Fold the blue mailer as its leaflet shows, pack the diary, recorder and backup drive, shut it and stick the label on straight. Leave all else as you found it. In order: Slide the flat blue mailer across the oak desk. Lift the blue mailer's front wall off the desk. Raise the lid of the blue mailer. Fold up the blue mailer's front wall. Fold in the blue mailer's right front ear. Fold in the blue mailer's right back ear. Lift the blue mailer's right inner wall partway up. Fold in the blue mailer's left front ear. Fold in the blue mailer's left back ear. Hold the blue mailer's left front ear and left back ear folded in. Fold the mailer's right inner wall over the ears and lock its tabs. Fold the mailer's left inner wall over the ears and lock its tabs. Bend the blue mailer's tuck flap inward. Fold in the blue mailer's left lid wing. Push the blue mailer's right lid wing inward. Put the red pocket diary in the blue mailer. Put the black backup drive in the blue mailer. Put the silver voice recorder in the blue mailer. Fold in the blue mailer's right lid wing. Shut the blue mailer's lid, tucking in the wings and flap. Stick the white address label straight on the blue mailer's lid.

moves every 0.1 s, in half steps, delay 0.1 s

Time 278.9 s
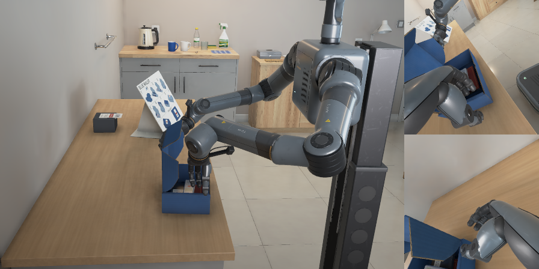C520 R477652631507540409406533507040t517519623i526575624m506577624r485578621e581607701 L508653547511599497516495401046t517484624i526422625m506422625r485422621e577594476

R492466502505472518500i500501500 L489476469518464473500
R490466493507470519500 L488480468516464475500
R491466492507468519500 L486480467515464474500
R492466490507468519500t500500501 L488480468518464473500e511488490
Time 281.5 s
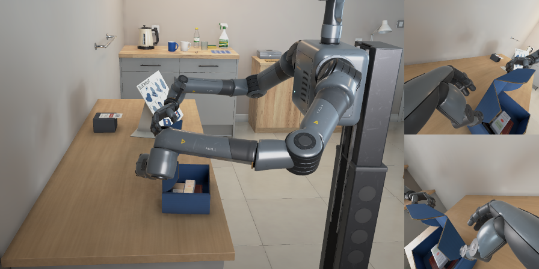C520 R473635630536556425409503459044t516516624i526577625m506577625r485578621e565603695 L474634538537556574590497457045t517484624i526422625m506423625r485422621e566597484

hold
hold
hold
R500500488 L501500510
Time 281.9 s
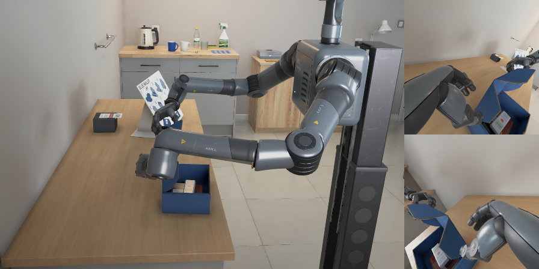C520 R474635630536556425409503459044t516516624i526577625m506577625r485578621e566603696 L474634538537556574590497457045t517484624i526422625m506423625r485422621e566597484

R503500473501500503500 L502500525e498498499
R505502456501502503500 L503502547501502503500e499500502
R507504442501502503500 L504500560499502504500
R510504437499502504500 L508502565499502504500
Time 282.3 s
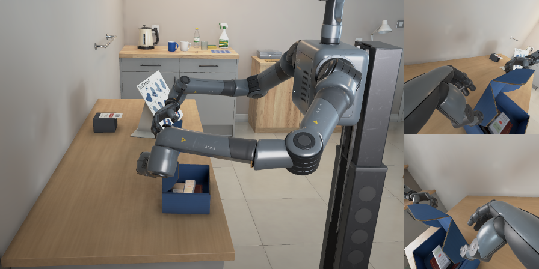C520 R474635626535556425409502459044t516516624i526577625m506577625r485578621e566604695 L474634541537556574590497457045t517484624i526422625m506423625r485422621e565597484

R513504444500502507500 L510504557499500504500
R525508459500500512500e517508504 L522506543501500510500
R535510473500500519500 L534510529502500518500
R546512487500502529500t501500499 L545512515501500527500
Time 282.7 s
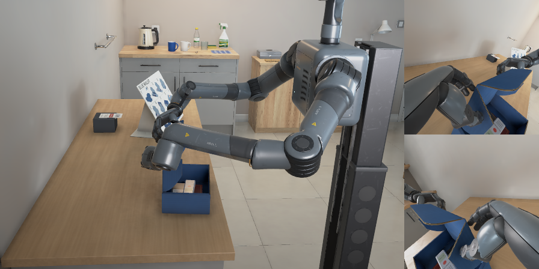C520 R477636613532558425409497459044t516516624i526577625m506577625r485578621e567607694 L477635555536558573590501456046t517485624i526422625m506423625r485422621e567599485

R553514496501502534500 L552514505501500534500t500499500
R549516498502500537500 L550516500500500536500
R542520499501500539500 L544520498500500536500
R536526500499500538500 L539524499501500539500
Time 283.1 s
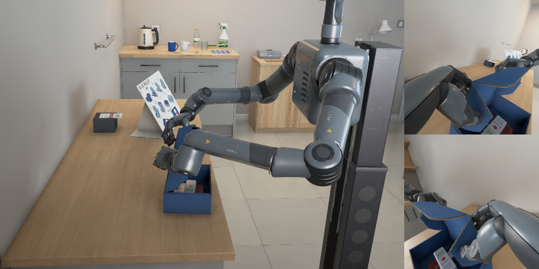C520 R487639611516565426412476460044t517516623i526578625m506577625r485578621e579610697 L486638557521564574587523456046t517484624i526422625m506423625r485422621e580603481

R532528499500500536500 L533528500501500539500i500502499
R529530500502500537500t500500501 L529530500502500537500
R527532499502500537500 L527532499502500537500i500503499
R524534499500500536500 L525534498500500536500e547538531
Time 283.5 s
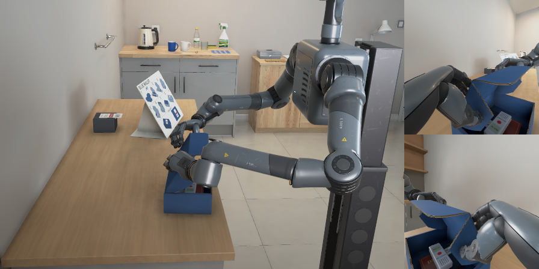C520 R493644611497567426422452460045t517516623i526578625m506577625r485578621e592616696 L493643557502567574577547456046t517484624i526421624m506423625r485422621e593610483

R522534500500500536500 L523534498500500536500e542538535
R519534503500500536500i500498500 L518536498500500536500i500502500e538540541
R514532507501500534500t500501500 L515534495501500534500e530536546
R509526515500500529500 L509526487502500530500i500502501
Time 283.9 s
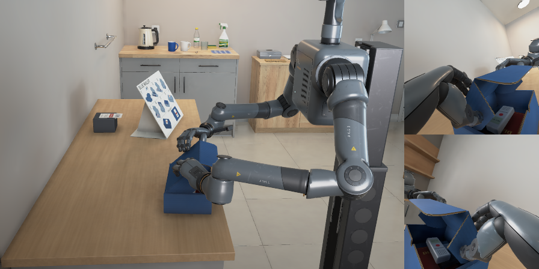C520 R498651611479564426438433459045t517516624i526578625m506577625r485578621e603624688 L497650556483565574561566456045t517484624i526422624m506423625r485422621e603619491

R505520522501500524500 L504520479500500526500
R507524519501500524500 L506522480501500524500i500503500
R511530512502500525500i500497500 L511528483500500526500
R512528508501500520500i500496499 L513530492500502522500
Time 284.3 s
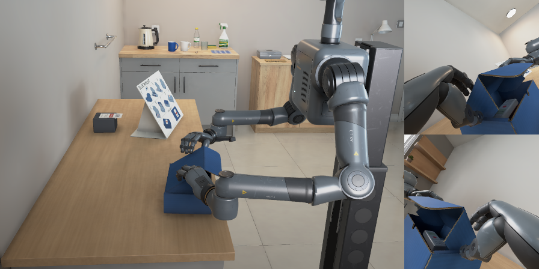C520 R499656615466558426454421459045t517516624i526579625m506577625r485578621e608628679 L499655553469559575545578457045t517484624i526422625m506423625r485422621e606624498

R509520504500500514500 L511524498499502516500i500503500
R504512501 L504514501499500509500
R501504498501500503500i500497500
R500500500
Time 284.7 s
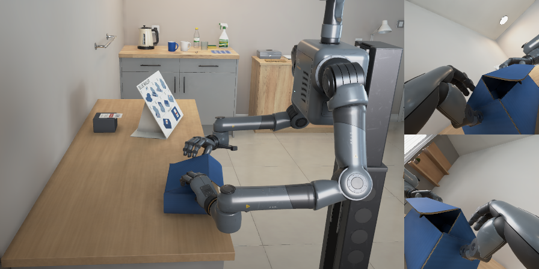C520 R501660615459554427463416459044t517516624i526577624m506577625r485578621e610630673 L500659552462554575535583457044t517484624i526423625m506423625r485422621e607627503

hold
R499498502t500498500i500501500m500503500r500502500 L501498498
R499486504500498493500t500494500i501505500m500507500r499506500 L500488493501500496500
R496470509500498488500i501507500m500506500 L497476486500500488500
